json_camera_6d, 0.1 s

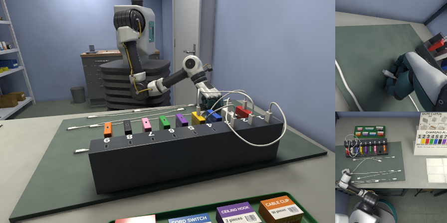R 193 1 860, 3 92 39, 67 27 -69, 7, tips 17 31 107, 18 63 108, 7 43 74, -10 40 66, -22 39 60. Base. Camera 347, -2 -92 -39
{"arm": {"position": [0.193, 0.001, 0.860], "rotation": [0.745, -0.278, 0.606, 0.666, 0.274, -0.694], "gripper": 0.007, "thumb": [0.017, 0.031, 0.107], "index": [0.018, 0.063, 0.108], "middle": [0.007, 0.043, 0.074], "ring": [-0.010, 0.040, 0.066], "little": [-0.022, 0.039, 0.060]}, "base": [0.000, 0.000, 0.000]}

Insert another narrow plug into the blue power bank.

{"arm": {"position": [0.193, 0.001, 0.860], "rotation": [0.746, -0.278, 0.605, 0.666, 0.274, -0.694], "gripper": 0.008, "thumb": [0.017, 0.031, 0.107], "index": [0.018, 0.064, 0.108], "middle": [0.007, 0.043, 0.074], "ring": [-0.010, 0.040, 0.065], "little": [-0.021, 0.039, 0.060]}, "base": [0.000, 0.000, 0.000]}
